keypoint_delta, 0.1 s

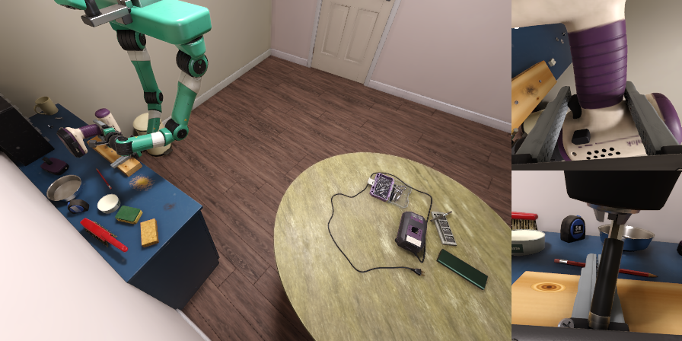R -748 928 780, -60 0 -80, -80 0 60, 1. L -734 719 822, -78 14 61, 8 -94 32, 64. Base. Camera 1017, -1 78 62, 100 2 0

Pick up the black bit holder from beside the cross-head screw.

R499500499504499498497499503 L500506499499508498499492503 B500500500
